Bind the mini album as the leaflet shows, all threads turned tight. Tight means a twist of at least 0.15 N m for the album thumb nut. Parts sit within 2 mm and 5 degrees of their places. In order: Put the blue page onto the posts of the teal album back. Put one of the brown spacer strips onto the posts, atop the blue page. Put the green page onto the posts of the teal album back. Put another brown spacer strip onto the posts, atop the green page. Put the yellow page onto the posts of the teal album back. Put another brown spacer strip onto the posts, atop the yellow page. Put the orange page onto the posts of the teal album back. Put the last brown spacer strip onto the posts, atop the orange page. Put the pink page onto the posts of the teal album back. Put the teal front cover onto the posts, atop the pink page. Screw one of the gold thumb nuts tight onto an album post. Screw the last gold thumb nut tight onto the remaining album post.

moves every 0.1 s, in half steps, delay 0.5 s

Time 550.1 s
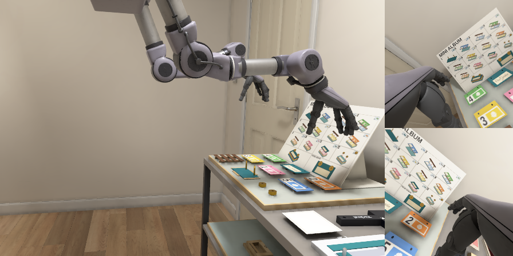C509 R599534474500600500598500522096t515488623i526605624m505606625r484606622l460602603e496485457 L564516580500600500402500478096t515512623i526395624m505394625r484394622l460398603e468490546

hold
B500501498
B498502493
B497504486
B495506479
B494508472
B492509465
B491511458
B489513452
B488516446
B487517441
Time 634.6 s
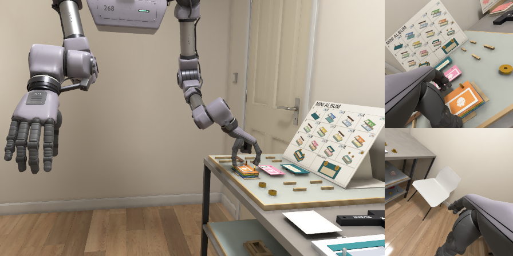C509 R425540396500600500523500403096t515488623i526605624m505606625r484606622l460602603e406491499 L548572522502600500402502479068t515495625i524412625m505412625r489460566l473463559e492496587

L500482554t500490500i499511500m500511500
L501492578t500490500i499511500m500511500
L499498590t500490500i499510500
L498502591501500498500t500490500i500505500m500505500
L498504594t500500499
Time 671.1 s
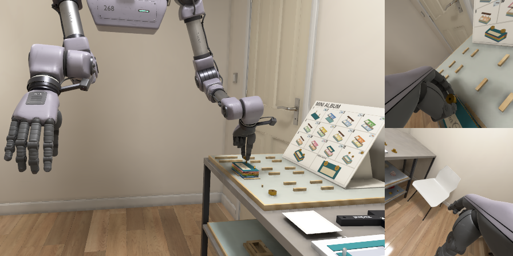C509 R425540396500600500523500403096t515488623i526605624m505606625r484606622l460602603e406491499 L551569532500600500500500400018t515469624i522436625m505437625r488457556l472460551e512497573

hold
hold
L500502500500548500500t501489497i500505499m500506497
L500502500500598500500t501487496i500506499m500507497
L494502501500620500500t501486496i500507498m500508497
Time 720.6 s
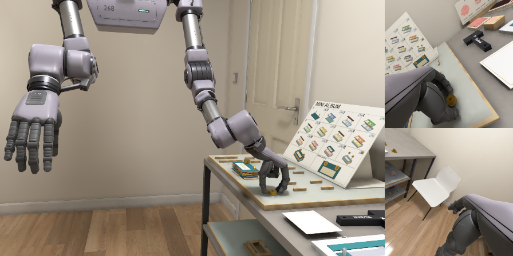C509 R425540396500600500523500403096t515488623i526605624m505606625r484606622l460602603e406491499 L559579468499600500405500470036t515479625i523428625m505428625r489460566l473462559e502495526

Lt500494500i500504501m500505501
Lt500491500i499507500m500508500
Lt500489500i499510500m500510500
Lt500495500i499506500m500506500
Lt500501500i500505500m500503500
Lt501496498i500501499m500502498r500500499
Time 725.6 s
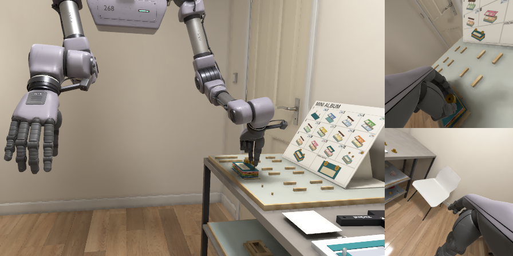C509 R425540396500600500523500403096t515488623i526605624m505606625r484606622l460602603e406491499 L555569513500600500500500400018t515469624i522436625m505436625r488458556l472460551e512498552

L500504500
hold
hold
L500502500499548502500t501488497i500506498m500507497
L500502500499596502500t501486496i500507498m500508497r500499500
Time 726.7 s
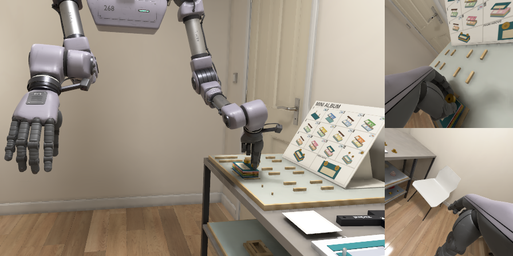C509 R425540396500600500523500403096t515488623i526605624m505606625r484606622l460602603e406491499 L555572513499600500469499405017t515469624i522437625m505437625r488457556l472460551e507500555

L500502503498622499500
L500502503497622500500
L500500503497612500500
L500500503497604500500
L502502501499596502500
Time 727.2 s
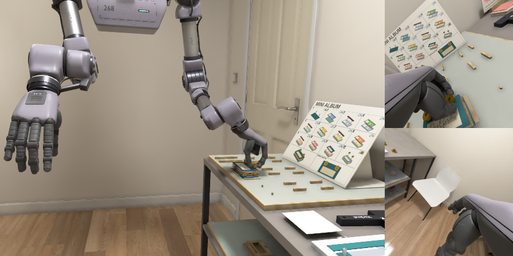C509 R425540396500600500523500403096t515488623i526605624m505606625r484606622l460602603e406491499 L555572513499600501400499495017t515469624i522438625m505437625r488457556l472460551e499496585

L503500503499586502500
L503500503499582502500
L503502503500578500500
L503502503500580500500
L502502501500580503500t499485495m500507497
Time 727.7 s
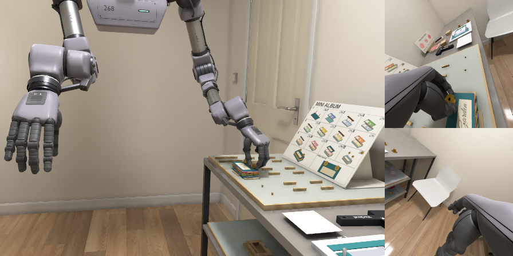C509 R425540396500600500523500403096t515488623i526605624m505606625r484606622l460602603e406491499 L554572513500600501436499577017t515469624i522438625m505437625r488457556l472460551e511487599

L502502501500582503500
L502500501500592503500
L503500500502604501500
L504500498499614502500
L501500498500620503500
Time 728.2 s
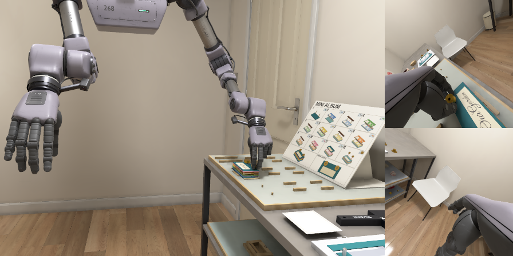C509 R425540396500600500523500403096t515488623i526605624m505606625r484606622l460602603e406491499 L555572514501600500511500599016t515469624i522438625m505437625r488457556l472460551e534477597

L503500497502624501500
L503500497502624501500
L501500498502622501500
L500500497503612500500
L500500497503576500500
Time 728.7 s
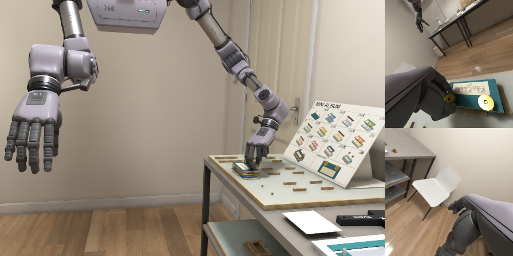C509 R425540396500600500523500403096t515488623i526605624m505606625r484606622l460602603e406491499 L555572514501600500578499563017t514468624i522437625m505437625r488457556l472460551e541478584

hold
hold
hold
L498500499500498500500t501489498i500505499m500506498
L498500499500488500500t500496499i500502499m500502499
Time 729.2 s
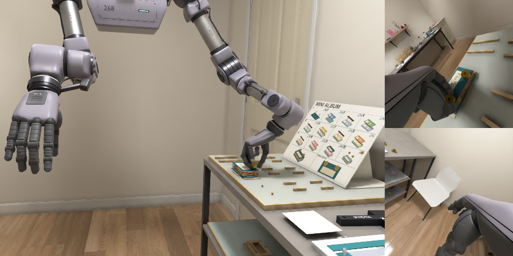C509 R425540396500600500523500403096t515488623i526605624m505606625r484606622l460602603e406491499 L555572514500600499589500455017t514468624i522437625m505437625r488457556l472460551e531490556

L500500500500450500500t500500499i500499500m500499500
L500500500500408500500t500500499
L500498500500384500500t500501500i500499500m500499500
L499498502500380500500i500499500
L500498500499380502500t500503500i500497500m500498500
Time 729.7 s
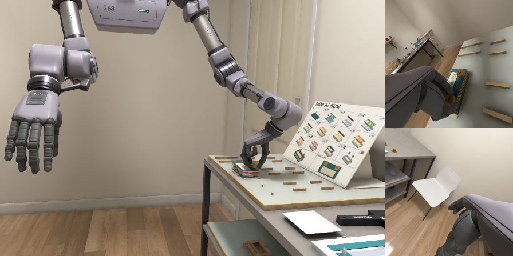C509 R425540396500600500523500403096t515488623i526605624m505606625r484606622l460602603e406491499 L555572514500600500587500450017t514469624i522437625m505437625r488457556l472460551e531491555

L499498502499378502500t501505500i500495500m500496500r500501503l500501502
L499498502497382500500m500496500r500502506l500501504
L497500503498392499500i500498500r500503507l500501504
L499500502498402499500r500502506l500501505
L497500500498412499500r500501504l500501504
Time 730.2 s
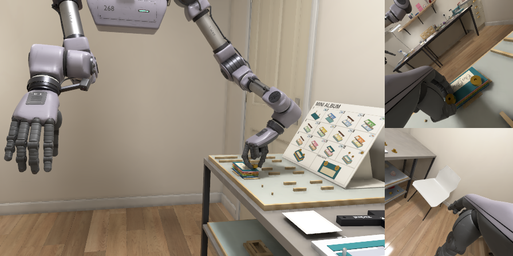C509 R425540396500600500523500403096t515488623i526605624m505606625r484606622l460602603e406491499 L555572514501600501597499525021t514471624i522435625m505435625r488457556l472460551e539483572

L498500499497420497500r500500503l500501504
L497500497497422497500
L497500497498422499500
L498500499500422497500
L498500499500418497500
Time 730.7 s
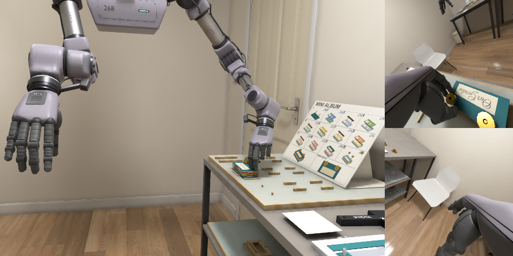C509 R425540396500600500523500403096t515488623i526605624m505606625r484606622l460602603e406491499 L555572514499600502524499597030t515475624i523430625m505430625r489460564l473462557e534476597

L498502499500408497500
L500502497503398497500
L501500496503390497500
L501500498503384497500
L503500500503380497500
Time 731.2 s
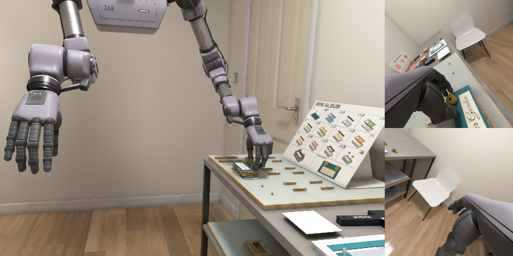C509 R425540396500600500523500403096t515488623i526605624m505606625r484606622l460602603e406491499 L555572514498600500462499592030t515476624i523430625m505430625r489460566l473463560e519483601

L501498498503380497500
L501498498501378498500
L500500500503378500500
L501498498504376501500
L501498498504376501500
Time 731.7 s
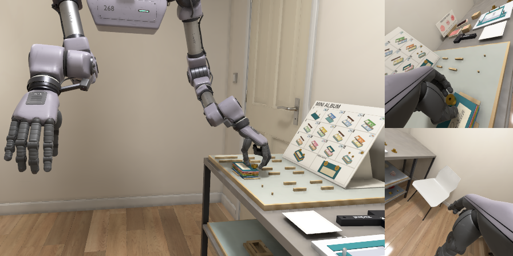C509 R425540396500600500523500403096t515488623i526605624m505606625r484606622l460602603e406491499 L555572514498600500403499525030t515476624i523430625m505430625r489460566l473463560e501494590

L503498500504378501500
L502498501504392501500
L502496501504432501500
L500496503504474501500
hold
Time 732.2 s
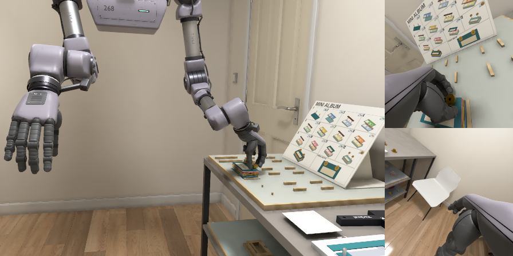C509 R425540396500600500523500403096t515488623i526605624m505606625r484606622l460602603e406491499 L555572513499600498433498426030t515476624i523430625m505430625r489460566l473463560e501501565

hold
L500500500t500499500i500501500m500502500
L498500499t500496500i500505500m500506500
Lt500492500i499508500m500509500
Lt500490500i499510500m500505500
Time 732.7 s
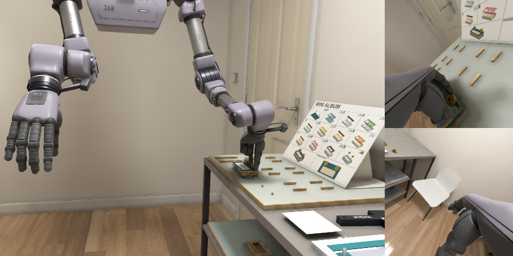C509 R425540396500600500523500403096t515488623i526605624m505606625r484606622l460602603e406491499 L555572513500600500500500400030t515476624i523430625m505430625r489460566l473463560e512498551

Lt500497500i500505500m500503500
L500502500500508500500t501499499i500501499m500503498
L498504499497548500500t501493497i500503498m500505497r500500498l500500498
L498504499497592500500t502490497i500504498m500506497r500500497
L497502500500618500500i500505498l500500497
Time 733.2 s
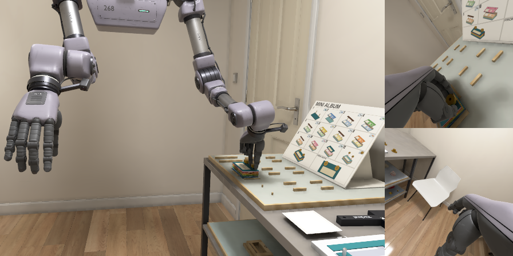C509 R425540396500600500523500403096t515488623i526605624m505606625r484606622l460602603e406491499 L555572513500600501500501400020t515471624i522436625m505436626r489460566l473463560e512498551

L497500500500624500500t500489497i500506498m500506498r500500497
L497500500498624499500t500488497m500507498r500500497l500500498
L499500502498622499500t500487497i499507499l500500498
L499500502498620499500t500487496r500500497l500500498
L499502502498620499500l500500498
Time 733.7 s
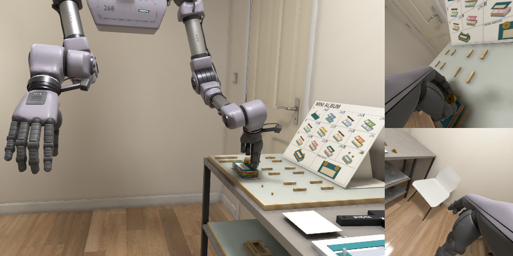C509 R425540396500600500523500403096t515488623i526605624m505606625r484606622l460602603e406491499 L555572513499600499469499405018t515469624i522437625m505437625r489460564l473463558e507500556

L499502502497624500500
L499502502497620500500i500506498r500499498l500499498
L497502503497612500500
L497500503499604502500
L500500503499596502500t499488496r500499499l500499499
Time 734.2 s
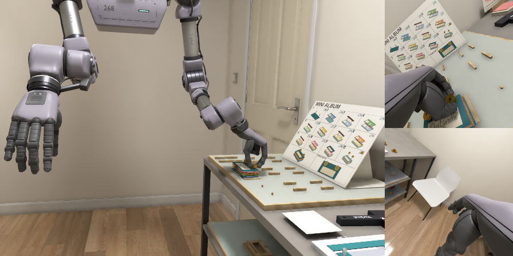C509 R425540396500600500523500403096t515488623i526605624m505606625r484606622l460602603e406491499 L555572513499600501400499495017t516469624i522437625m505437625r489460559l473463555e499496585

L500502503499586502500
L500502503499582502500
L500502503499578502500m500508497r500499499l500499499
L500502503500576503500
L502502501502578501500
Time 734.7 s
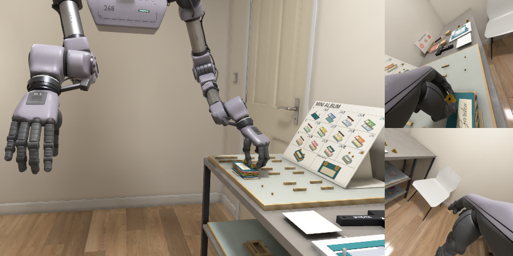C509 R425540396500600500523500403096t515488623i526605624m505606625r484606622l460602603e406491499 L554572514500600501442499582017t515469623i522437625m505437625r488459557l473462552e514486600

L502502501502584501500
L502500501500594503500
L502500501500602503500
L502500501500614503500
L502500501502618501500
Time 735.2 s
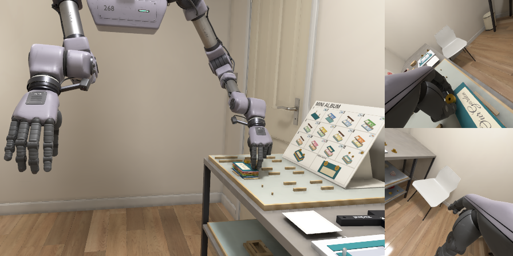C509 R425540396500600500523500403096t515488623i526605624m505606625r484606622l460602603e406491499 L554572514500600500510500599017t514469623i522437625m505437625r488457556l472460551e533477597

L503500500502620501500
L501500498502624501500
L501500498503624500500
L501500498503614500500
L500500497504574501500
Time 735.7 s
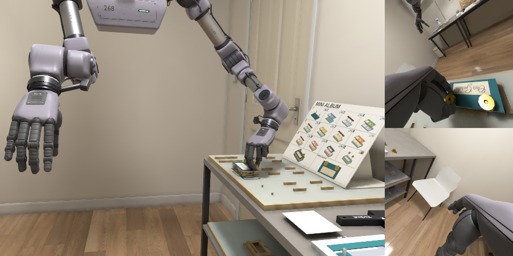C509 R425540396500600500523500403096t515488623i526605624m505606625r484606622l460602603e406491499 L555572514501600499578500562017t514469623i522437625m505437625r488457556l472460551e541478584

hold
L500500500
hold
Lt501491497i500505498m500505498
L500500500500498500500t500497499i500502499m500502499
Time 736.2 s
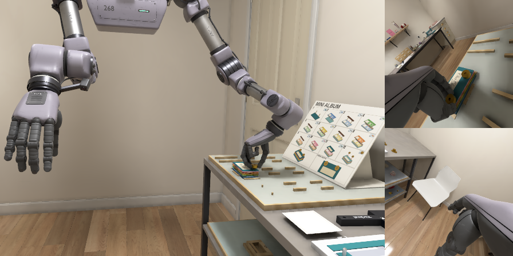C509 R425540396500600500523500403096t515488623i526605624m505606625r484606622l460602603e406491499 L555572514500600498592500462017t514469623i522437625m505437625r488457556l472460551e533489558

L500500500500488500500t500501500i500499500m500499500
L500500500498450499500
L500498500500408500500i500499500m500499500
L500496503500382500500t500501500i500499500m500499500
L499496502500380500500t500503500i500497500m500497500
L497498503499378502500t500504500i500496500m500496500
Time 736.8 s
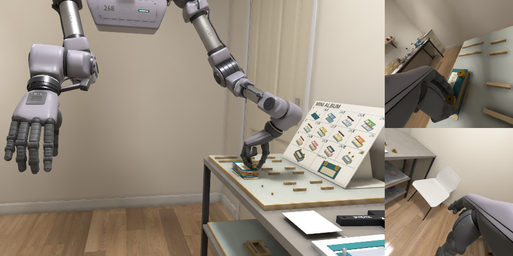C509 R425540396500600500523500403096t515488623i526605624m505606625r484606622l460602603e406491499 L555572514499600500587501451018t514470623i522437625m505437625r488457556l472460551e531491555

L499498502499378502500t500503500i500497500
L499498502497386500500i500498500m500497500r500502504l500501504
L497500500498392499500t501501501i500499500r500501505l501502505
L497500500498402499500i500499500r500500506l501502506
L497500500497412500500r500501506l500501504
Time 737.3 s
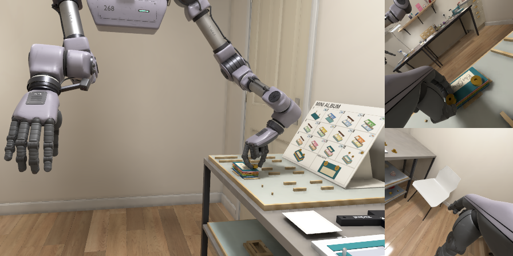C509 R425540396500600500523500403096t515488623i526605624m505606625r484606622l460602603e406491499 L555572514501600501597499525023t514472623i522434625m505435625r488457556l472460551e539483573

L498500499497418500500t500501500l500500503
L497500497497422497500r500501503l500500502
L497498497498422496500
L496500499500422497500r500500501
L498500499498418499500
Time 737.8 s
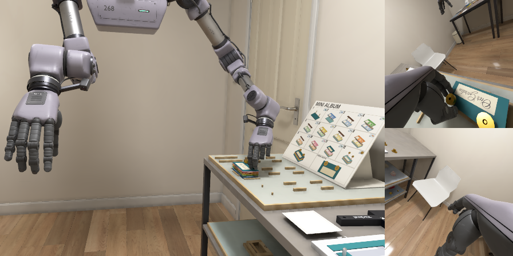C509 R425540396500600500523500403096t515488623i526605624m505606625r484606622l460602603e406491499 L555572514500600502524499597030t515476624i522431625m505431625r488458561l473462557e534476597

L500500497500408497500
L500502497501398498500
L500500497501390498500
L501500498501384498500
L501500498503378497500
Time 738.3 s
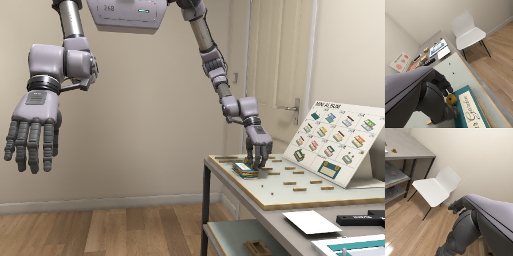C509 R425540396500600500523500403096t515488623i526605624m505606625r484606622l460602603e406491499 L554572514499600501462499592031t515476624i522430625m505430625r489459565l473462559e518483601

L500500497503378497500
L500498497501378498500
L501498498503376500500
L501498498504376501500
L501498498504378501500
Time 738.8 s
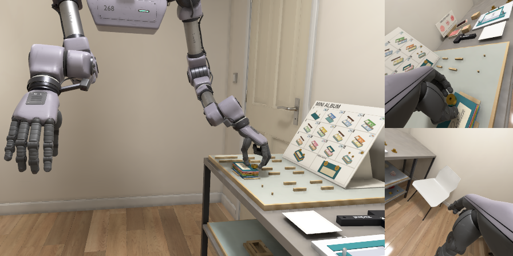C509 R425540396500600500523500403096t515488623i526605624m505606625r484606622l460602603e406491499 L554572514498600499401498515031t515476624i523430625m505430625r489460566l473462559e499496586

L502498501504378501500
L502498501504390501500
L502496501504432501500
L499498502502474501500
hold
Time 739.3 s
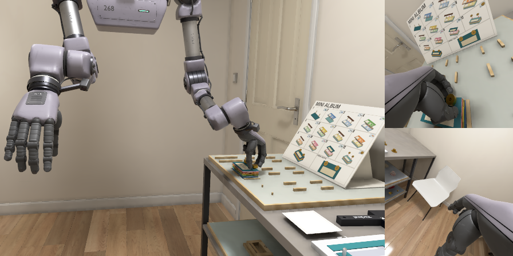C509 R425540396500600500523500403096t515488623i526605624m505606625r484606622l460602603e406491499 L555572513499600498433498426031t515476624i523430625m505430625r489460566l473462559e501501565

L500500500
hold
hold
Lt500496500i500503500m500504500
Lt500493500i499507500m500507500
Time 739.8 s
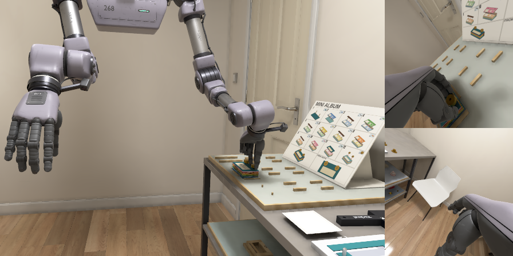C509 R425540396500600500523500403096t515488623i526605624m505606625r484606622l460602603e406491499 L555572513500600500501500400031t515476624i523430625m505430625r489460566l473462559e512498552

Lt500490500i499509500m500510500
Lt500496500i500505500m500505500
Lt501500500i500501500m500501500
L500502497t501494498i500503499m500502498r500500499
L500502497500530500500t501487496i500506498m500505497r500500497l500500498
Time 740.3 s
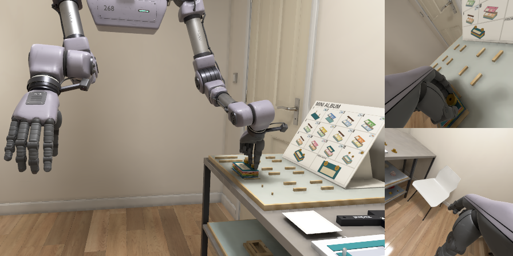C509 R425540396500600500523500403096t515488623i526605624m505606625r484606622l460602603e406491499 L555572513500600500500500400028t515475624i522432625m505432625r489460566l473462559e512498552

L500502497500578500500t501484495i499508497m500507496
L496502499500610500500t501486496m500508497r500500497l500500497
L497502500498620499500i499509497m500508497r500500497
L500502500498624499500l500500498
L500502500498624499500r500500497l500500498
L500500500498624499500m500507498l500500498
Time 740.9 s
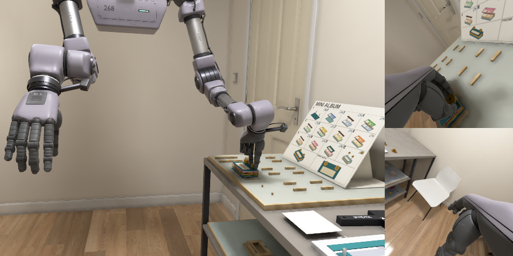C509 R425540396500600500523500403096t515488623i526605624m505606625r484606622l460602603e406491499 L555572513499600500485500401018t515469624i522436625m505437625r489460564l473462558e508500554

L500500500498622499500r500499497l500499498
L500500500497622500500
L500502500497624500500t502485496r500499498l500499498
L499502502497614500500
L499500502497608500500
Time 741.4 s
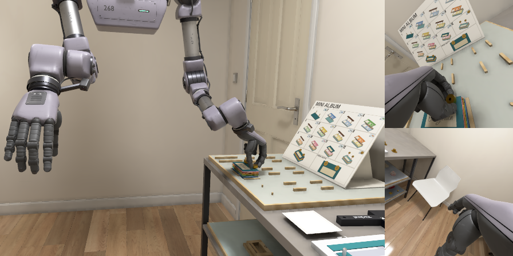C509 R425540396500600500523500403096t515488623i526605624m505606625r484606622l460602603e406491499 L555572513499600501410499456017t515469624i522437625m505438625r489460560l473462555e498500573

L500500500499600502500r500499499l500499499
L500500500499590502500
L500502500499582502500
L500502500499578502500
L499502502500578500500t500487496i499507498m500505498
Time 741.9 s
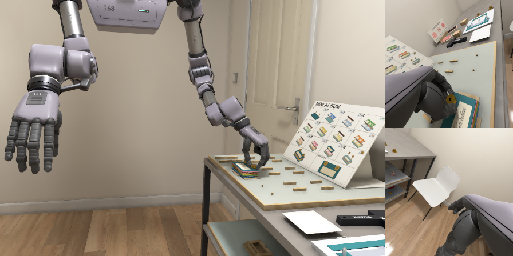C509 R425540396500600500523500403096t515488623i526605624m505606625r484606622l460602603e406491499 L554572514500600501418499558017t515470624i522437625m505439625r488458557l473461552e506490596

L499502502502578501500t500485495i499508498m500505498
L500502503502582501500
L500502500500590503500
L500502500500600503500
L500500500500610503500
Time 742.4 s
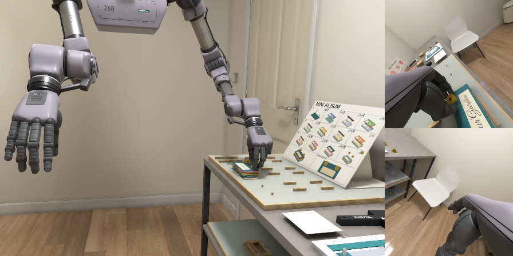C509 R425540396500600500523500403096t515488623i526605624m505606625r484606622l460602603e406491499 L555572514500600500485500599017t515470624i522437625m505439625r488457556l472460551e524481600

L500502500502616501500
L500502500502620501500
L500502500504622501500
L500502500504624501500
L500502500503624500500
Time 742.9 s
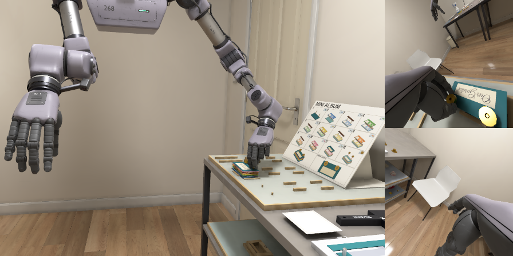C509 R425540396500600500523500403096t515488623i526605624m505606625r484606622l460602603e406491499 L555572514501600500558500582017t515469624i522437625m505439625r488457556l472460551e540476590

L500500500503592500500
L500500500506544499500
L502500501504512498500
hold
Lt500490497i499508498m500505498
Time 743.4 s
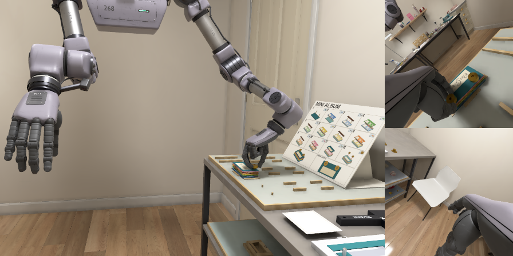C509 R425540396500600500523500403096t515488623i526605624m505606625r484606622l460602603e406491499 L555572513500600498599500489016t515469624i522436625m505438625r488457556l472460551e536487564

L502500501501498498500t500495499i500504499m500503499
L502500501501496498500t501500500i500499500m500501500
L502502501501466498500t501500500m500499500
L500502503500422500500t500500499i500499500
L502500504500390500500t500501500i500499500m500499500
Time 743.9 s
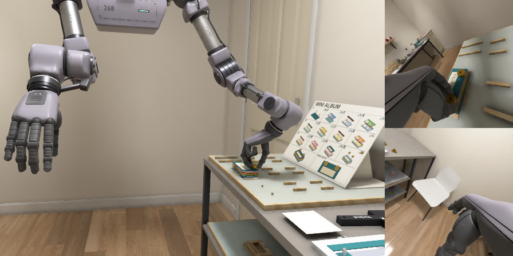C509 R425540396500600500523500403096t515488623i526605624m505606625r484606622l460602603e406491499 L555572513499600499586500450017t514469624i522436625m505438625r488457556l472460551e531491555

L500498503500378500500t500501500i500498500m500499500
L497498500499376502500t500505500i500495500m500495499r500500501l500500501
L497498500499378502500t500504500m500494499r500501505l500501504
L499500502497380500500r500503506l501502505
L497500500497386500500t500502501m500499501r500502507l500502506
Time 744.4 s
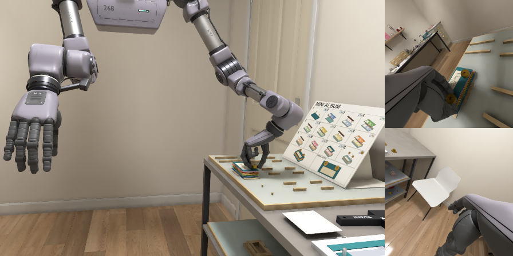C509 R425540396500600500523500403096t515488623i526605624m505606625r484606622l460602603e406491499 L555572513500600500596500473020t515471624i522435626m505436626r488457556l472460551e534489559

L496500502497394500500r500501505
L497500500497406500500m500501500r500500504l500500503
L496498499498416499500
L497498497498422499500
L497498497498420499500
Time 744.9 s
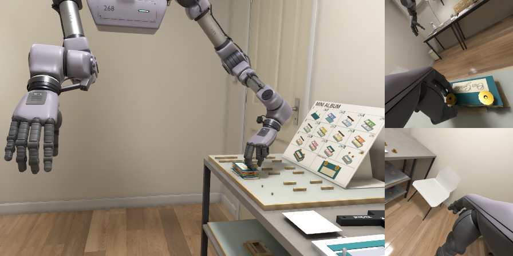C509 R425540396500600500523500403096t515488623i526605624m505606625r484606622l460602603e406491499 L555572514500600501562499579030t515475624i523430626m505429625r489460561l473462556e540476590

L497500497497422497500
L496500499498420499500
L497502497498412499500
L500502497500404497500
L498500496500398497500
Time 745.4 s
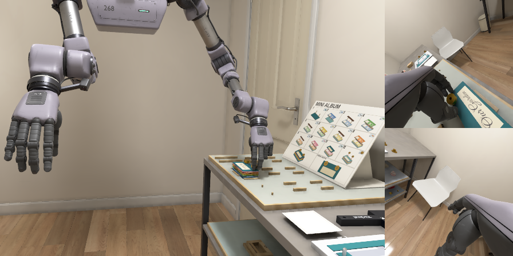C509 R425540396500600500523500403096t515488623i526605624m505606625r484606622l460602603e406491499 L555572514499600501488499599031t514476625i523430626m505431625r489460566l473462559e524481600

L500500497501386498500
L501500498501378498500
L500500497501378498500
L500500500501378498500
L501498498503378500500
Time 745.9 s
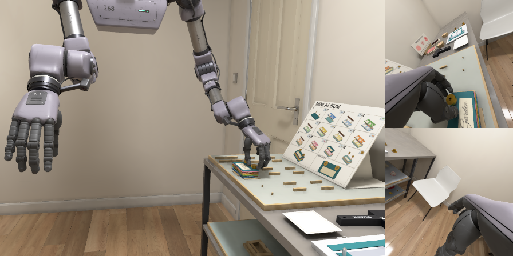C509 R425540396500600500523500403096t515488623i526605624m505606625r484606622l460602603e406491499 L555572514499600500428499569031t514476625i523430626m505430625r489460566l473462559e509488598

L501498498503378500500
L500498497503376500500
L500500500504378501500
L502498501504378501500
L502496501504406501500
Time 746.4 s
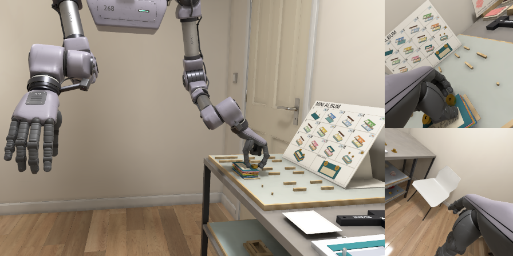C509 R425540396500600500523500403096t515488623i526605624m505606625r484606622l460602603e406491499 L555572513499600499404499472031t514476625i523430626m505430625r489460566l473462559e498499578

L500496500502452501500
hold
hold
Lt501498500i500501500
L498500499t501495500i500505500m500503500
